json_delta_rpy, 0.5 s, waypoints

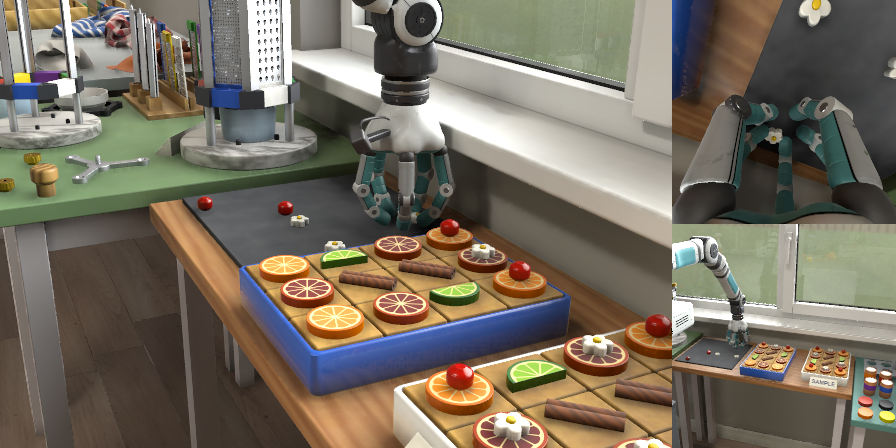R 711 -36 29, 0 0 -100, 42 91 0, 35, tips 0 -25 145, 23 -7 144, 14 20 144, -14 23 146, -25 -10 145. Base. Camera 212 -940 400, 38 85 -35, 91 -41 -1

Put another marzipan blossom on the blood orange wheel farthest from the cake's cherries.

{"arm": {"position": {"x": -8.7, "y": 0.3, "z": 21.9}, "rotation": {"roll": 0.2, "pitch": 0.1, "yaw": -0.1}, "grip": 0.26, "thumb": {"thumb_x": 0.0, "thumb_y": -3.3, "thumb_z": 2.1}, "index": {"index_x": 4.4, "index_y": -1.1, "index_z": 2.1}, "middle": {"middle_x": 2.1, "middle_y": 3.2, "middle_z": 2.0}, "ring": {"ring_x": -4.1, "ring_y": 0.2, "ring_z": 1.3}, "little": {"little_x": -2.9, "little_y": 2.9, "little_z": 2.2}}, "base": {"forward": 0.0, "left": 0.2, "turn_left": 0.0}}
